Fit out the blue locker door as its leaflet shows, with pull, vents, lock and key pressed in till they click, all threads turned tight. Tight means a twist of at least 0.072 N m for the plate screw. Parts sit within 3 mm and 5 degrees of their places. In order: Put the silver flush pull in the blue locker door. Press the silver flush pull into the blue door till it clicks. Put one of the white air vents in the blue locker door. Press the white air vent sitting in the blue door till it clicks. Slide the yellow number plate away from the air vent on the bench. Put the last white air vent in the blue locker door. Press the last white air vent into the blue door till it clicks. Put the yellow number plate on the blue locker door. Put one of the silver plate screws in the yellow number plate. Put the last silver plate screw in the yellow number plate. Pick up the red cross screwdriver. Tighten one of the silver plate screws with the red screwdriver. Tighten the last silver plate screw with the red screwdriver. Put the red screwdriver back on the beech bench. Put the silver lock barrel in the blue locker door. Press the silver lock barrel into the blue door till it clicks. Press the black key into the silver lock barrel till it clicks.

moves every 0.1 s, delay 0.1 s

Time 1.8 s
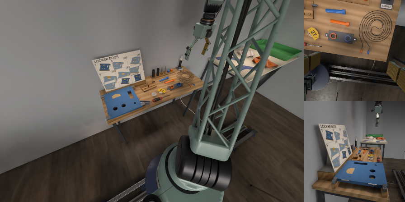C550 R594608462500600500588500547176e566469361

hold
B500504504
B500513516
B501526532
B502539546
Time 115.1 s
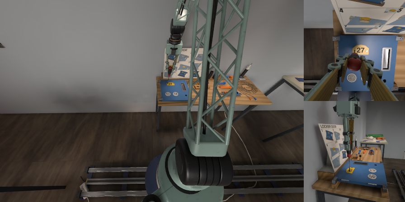C550 R543635457500600502596501473031e542472368

R500503500500540501500
R499503500501540501500
R500503501501539501500
R500503501500539501500
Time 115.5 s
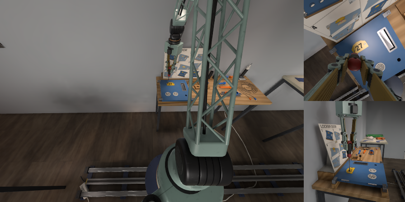C550 R543636457501600502565501424031e541472368

R500503501501540501500
R500503500501540500500
R500503501501539500500
R500503501500539501500
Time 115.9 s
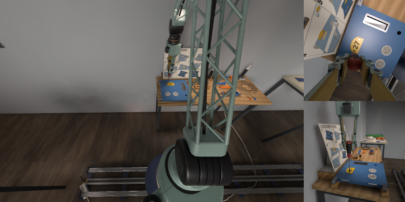C550 R543636457502600501504501400031e541472368

R500503501501540501500
R500503501501540500500
R500503501501540500500
R501503501501536501500
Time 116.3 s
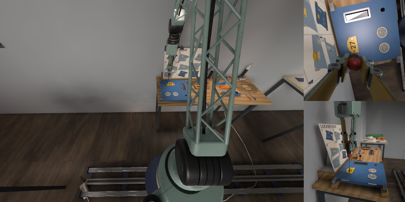C550 R543636457503600500453501412031e540473369

R501503500501526501500
R500503500501517500500
R500503500501514500500
R500503500501514500500
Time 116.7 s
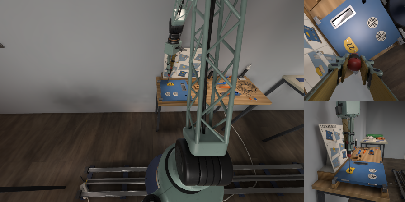C550 R543636457502600500427501432031e541473369

R501503501500514501500
R500503501500514500500
R500503500501522500500
R500503500501533500500
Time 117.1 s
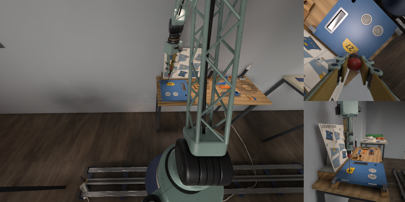C550 R543636457502600499410502456031e541473370

R501503500501531500500
R501503501500516500500
hold
hold
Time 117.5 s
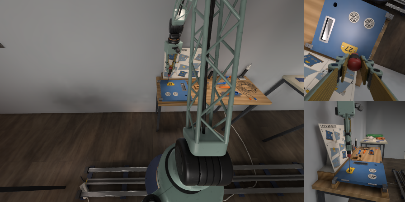C550 R543636458502600498403501476031e541474370

R500499500
R500495500501498500500
R500494500501483500500
R501496500500467500500
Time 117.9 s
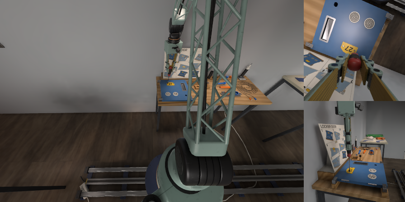C550 R543634458502600499406502465031e541472369

R500499500500460500500
R500500500499460500500
R500499500500460500500
R500500501500460500500
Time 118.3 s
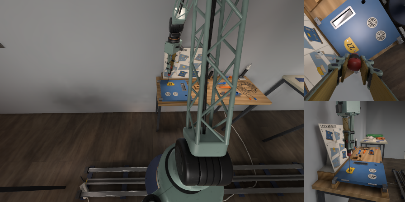C551 R543634457502600500443501418031e541472368

R500500500500460500500
R500500500500461500500
R500500499500461500500
R500499499500461500500
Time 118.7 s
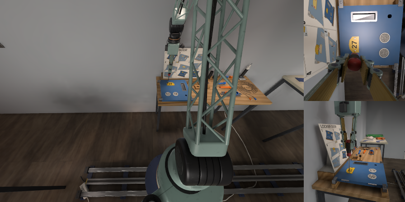C550 R543634457502600501500501400031e541471367

R500500500500462500500
R500500500499462500500
R500500500500461500500
R500500500500461500500
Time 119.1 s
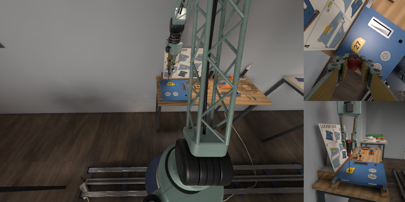C550 R543634457501600502562501421031e541471367

R500499500500462500500
R500500500500462500500
R500500499500461500500
R500500500500461500500
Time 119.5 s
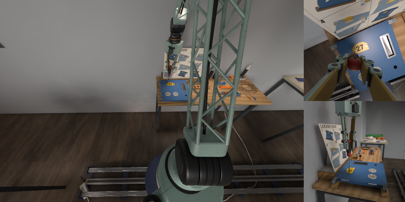C550 R543634457500600502593501462031e542471367

R500500500500461500500
R500500500500461500500
R500500500500461500500
R501499500500461500500
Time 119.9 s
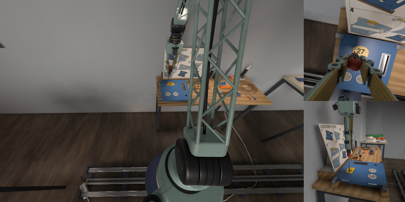C550 R543634457499600502598501521031e542471367

R501500500500461500500
R500500500500461500500
R500500500500460500500
R500500500499460500500
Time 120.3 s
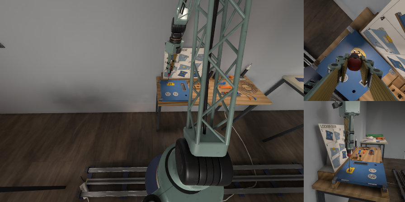C550 R543634457498600500569501573031e543472368

R500500500500460500500
R500500500500460500500
R500499500500459500500
R500500501500459500500
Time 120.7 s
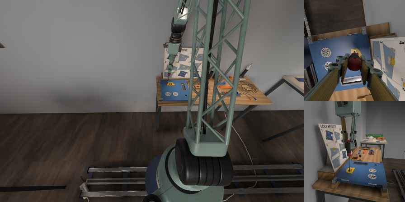C550 R543634457498600499514501599031e543473369

R500501500500460500500
R500502500500469500500
R500504500500485500500
R500506500
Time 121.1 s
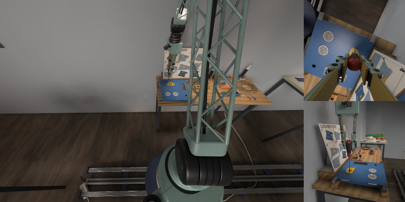C550 R543636457499600498470501595031e542473370

R500505500
hold
R500504500500500500500
hold
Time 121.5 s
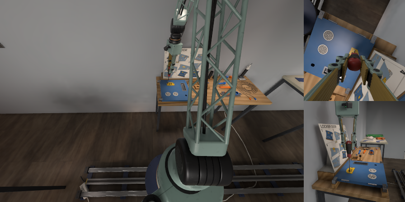C550 R543636458499600498470501595031e542474370

hold
hold
R500504500500518500500
R500504499500535500500
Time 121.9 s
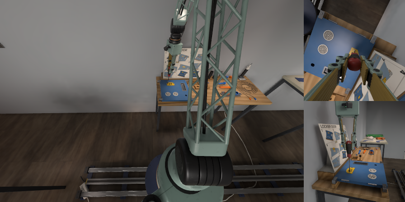C550 R543636458499600498480501598031e542474370

R500504499500541500500
R500504499500541500500
R500504500500541500500
R500504500500541500500
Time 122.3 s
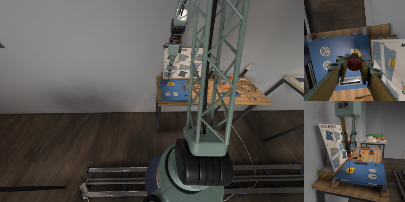C550 R543636457498600500547501589031e542473369

R500504500500542500500
R500504500500542501500
R500504500500541501500
R499504500500540500500
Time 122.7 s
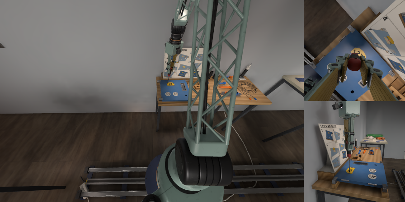C550 R543636457498600501589501545031e543472369

R499504500500540500500
R499504500500540501500
R500504500500540501500
R500504501500540501500
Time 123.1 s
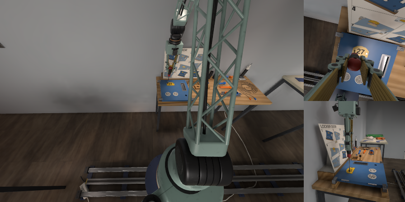C550 R543636457499600502600501495031e542472368

R499504500500540501500
R499504500500539501500
R499504500501539501500
R500504501500540501500
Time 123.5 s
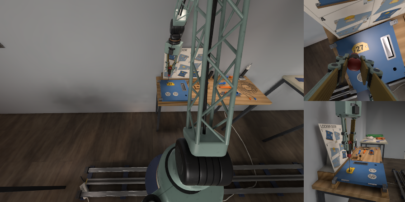C550 R543636457501600502575500434031e541472368

R500504501501540501500
R500504501501540501500
R500504500501540501500
R500504501501540501500
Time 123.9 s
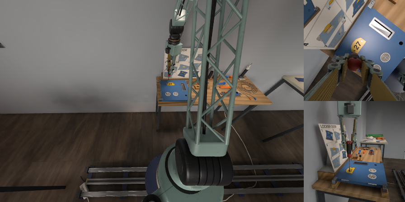C550 R543636457502600501533501405031e541472369

R500504501501539501500
R500504501501539500500
R500504501501540500500
R500504501501541501500
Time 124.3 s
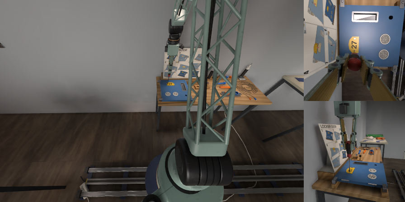C550 R543636457503600500475501403031e540473369

R501504500501541501500
R501504501501541500500
R500504500501542500500
R500504500501542500500
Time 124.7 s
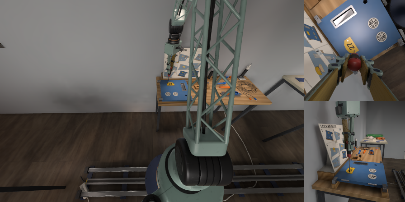C550 R543636458502600499418501442031e541473370

R501504500501542500500
R501504501501532500500
R501504501501516500500
hold
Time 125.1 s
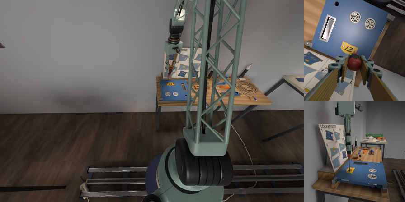C550 R543636458502600498403501475031e541474370

hold
R500499500
R500496500501498500500
R500494500501483500500
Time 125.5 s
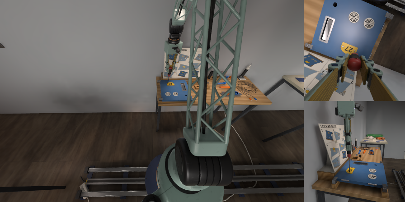C550 R543635457502600499403501474031e541473369

R500496500500467500500
R500499500500461500500
R500500500500460500500
R500499500500460500500
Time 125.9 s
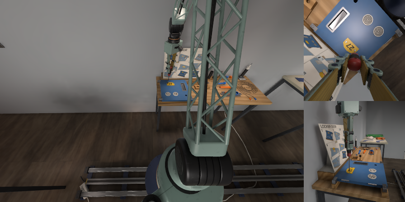C550 R543634457502600501437502422031e541472368

R500500500500460500500
R500500500499460500500
R500500500500461500500
R500500500500461500500
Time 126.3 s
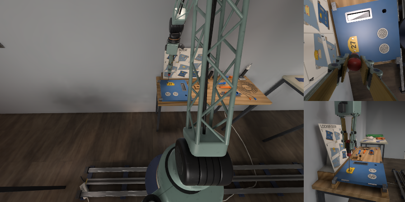C550 R543634457502600501485501401031e541472368

R500500499500461500500
R500499500500461500500
R500499500500462500500
R500500500500462500500
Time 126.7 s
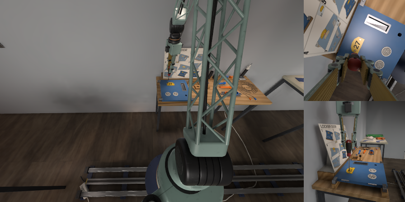C550 R543634457501600502543501410031e541471367

R500500500500461500500
R500500500500461500500
R500500499500461500500
R500500499500461500500
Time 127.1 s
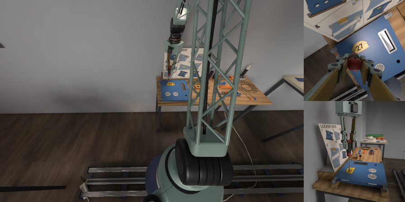C550 R543634457500600502586501449031e542471367

R500500500500462500500
R500500500500462500500
R501500500499461500500
R501499500500461500500
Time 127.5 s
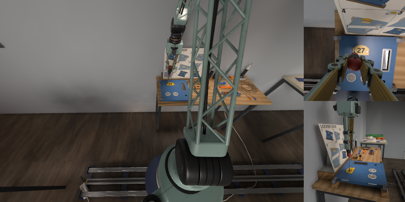C550 R543634457498600501599501513031e542472367

R500500500500461500500
R500500500500461500500
R500500501500461500500
R500500500500460500500
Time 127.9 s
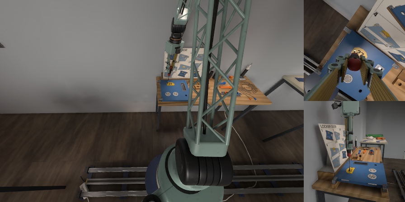C550 R543634457498600500579501561031e543472368

R500500500500459500500
R500500500500459500500
R500500500500460500500
R500500500500460500500
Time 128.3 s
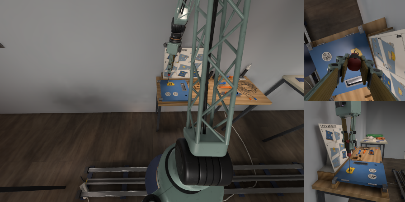C550 R543634457498600499529501596031e543473369

R500500500500460500500
R500500500500460500500
R500502500500469500500
R500505500500485500500
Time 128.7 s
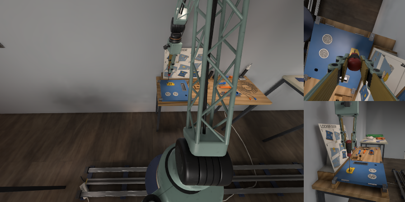C550 R543635457499600498471502596031e542473369

R500506500
R500504500
R500504500
hold
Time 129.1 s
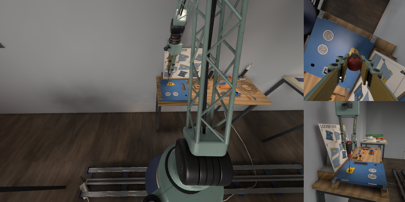C550 R543636458499600498470501595031e542474370

hold
hold
R500504499500517500500
R500504499500534500500
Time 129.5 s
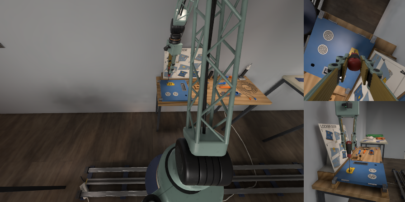C550 R543636457499600499487501599031e542474370

R500504499500541500500
R500504500500542500500
R500504500499542500500
R500504500500541501500
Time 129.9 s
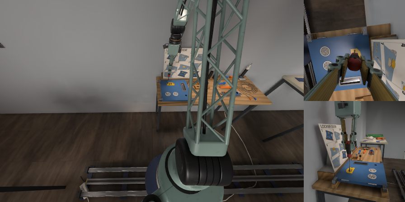C550 R543636457498600500547501588030e542473369

R500504500500541501500
R500504500500542500500
R499504500499542500500
R499504500500541500500
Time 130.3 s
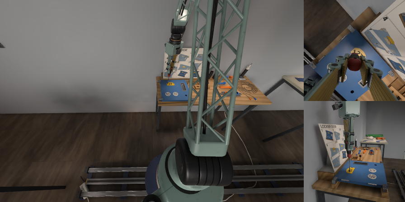C550 R543636457499600500586501551031e542473369

R500504499500540501500
R500504500500539501500
R500504501500539501500
R499504500500540500500
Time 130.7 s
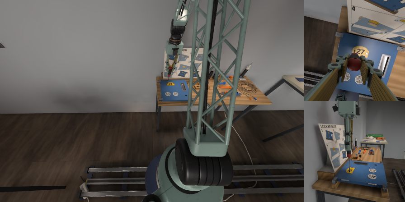C550 R543636457499600501600501495030e542472368

R499504500500540500500
R499504500500540501500
R500504500500540501500
R500504500500540501500
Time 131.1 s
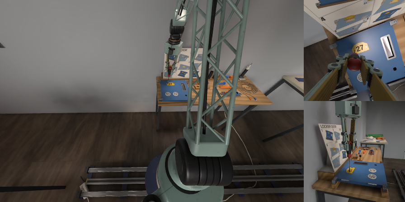C550 R543636457501600502575500434030e541472368

R500504500501540501500
R500504501501540501500
R500504501500539501500
R500504501500539501500
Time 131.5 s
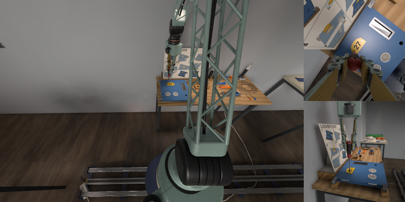C550 R543636457502600501526500403030e541473369

R500504500501540500500
R500504500501540500500
R500504501500540501500
R501504501501540501500
